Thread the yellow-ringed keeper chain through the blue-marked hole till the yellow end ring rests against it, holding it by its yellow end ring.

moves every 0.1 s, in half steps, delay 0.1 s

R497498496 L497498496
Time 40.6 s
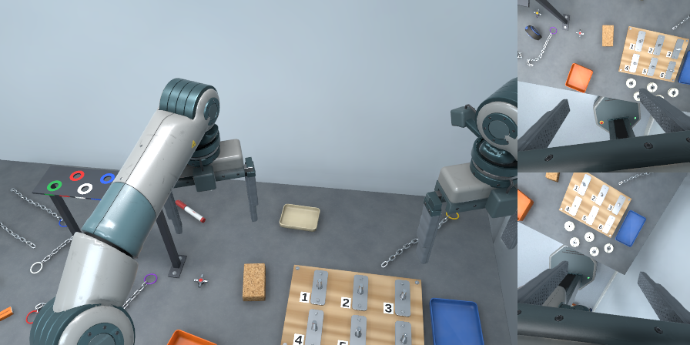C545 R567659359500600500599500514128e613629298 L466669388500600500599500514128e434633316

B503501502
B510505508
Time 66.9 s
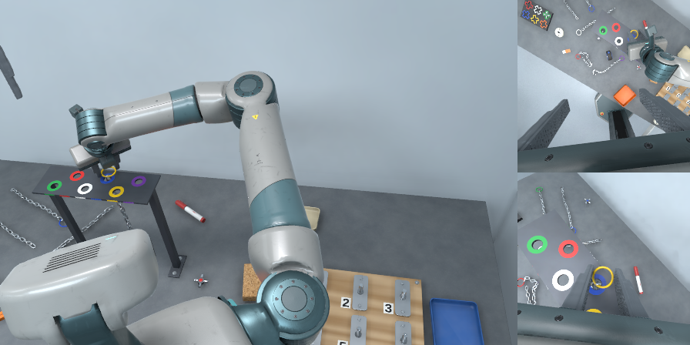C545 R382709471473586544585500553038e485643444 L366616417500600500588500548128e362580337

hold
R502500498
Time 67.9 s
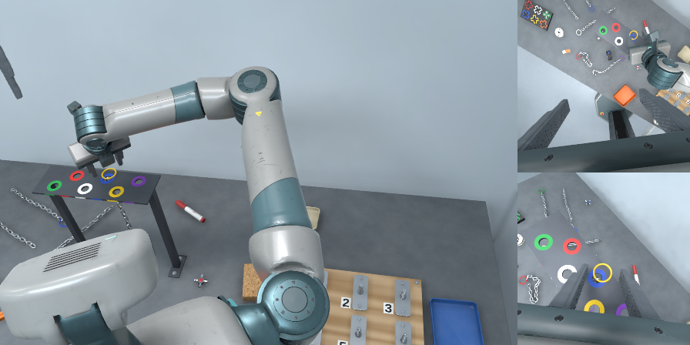C545 R385703468473585545585499553058e488639443 L366616417500600500588500548128e362580337

R531408445e524446485
R526428456e518456485
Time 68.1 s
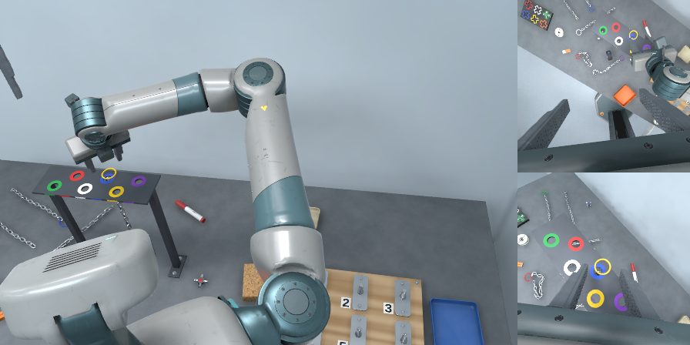C545 R387694463472585545585499553058e490633442 L366616417500600500588500548128e362580337

R516456473e509476491
R508478487
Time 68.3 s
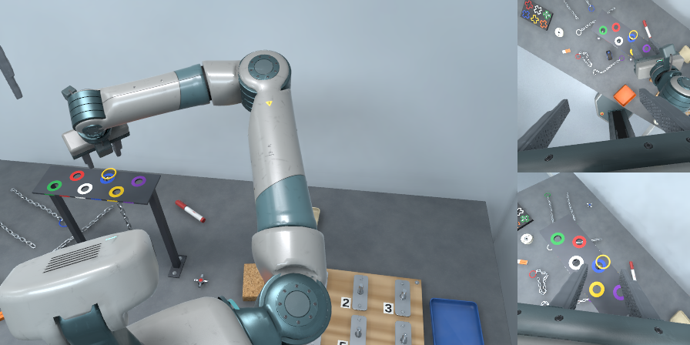C545 R390687459473585545585499553058e492629440 L366616417500600500588500548128e362580337

hold
hold
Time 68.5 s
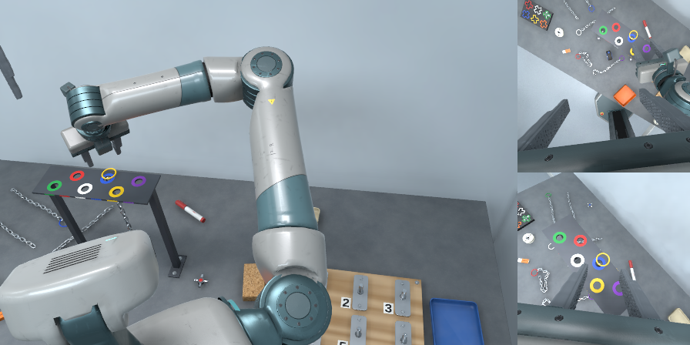C545 R391685458473585545585499553058e493628440 L366616417500600500588500548128e362580337

hold
hold
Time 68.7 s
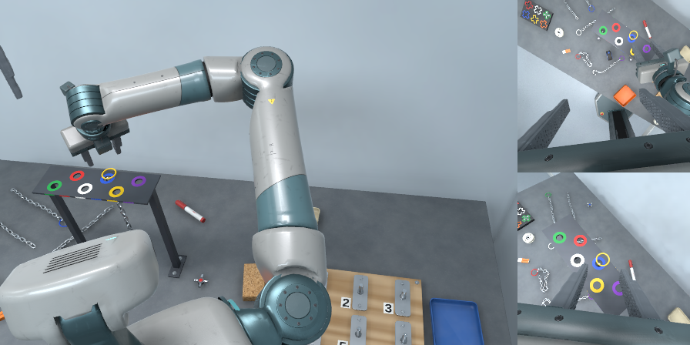C545 R391685458473585544585499553058e493628440 L366616417500600500588500548128e362580337

hold
hold
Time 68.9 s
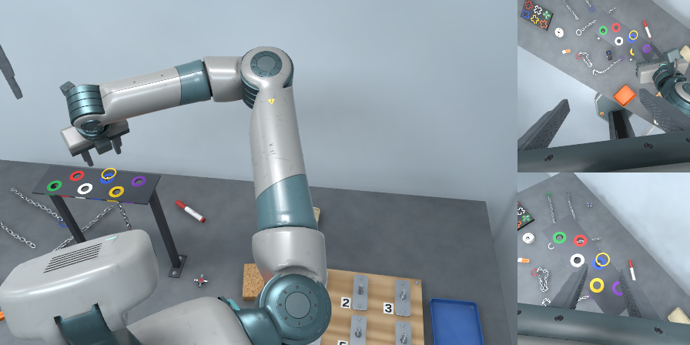C545 R391685458473585544585499553058e493627440 L366616417500600500588500548128e362580337

hold
hold
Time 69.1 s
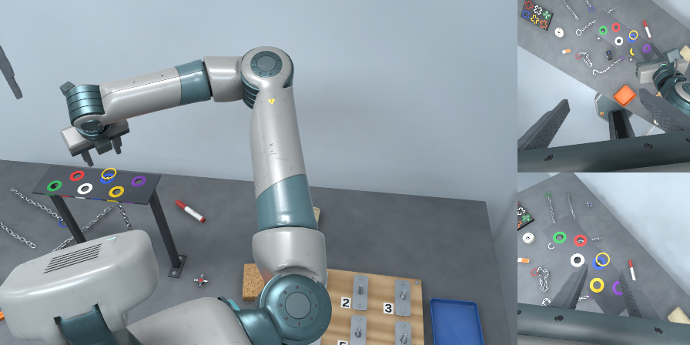C545 R391685458473585544585499553058e493627440 L366616417500600500588500548128e362580337

hold
hold
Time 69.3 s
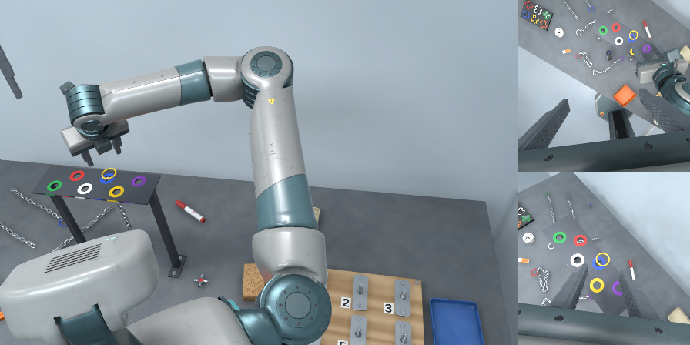C545 R391685458473585544585499553058e493627440 L366616417500600500588500548128e362580337

hold
hold
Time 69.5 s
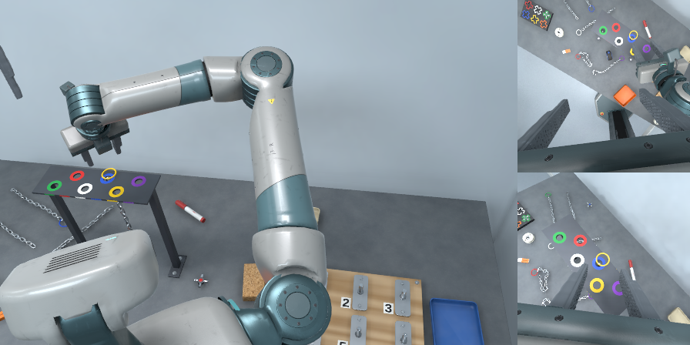C545 R391685458473585544585499553058e493627440 L366616417500600500588500548128e362580337

hold
hold
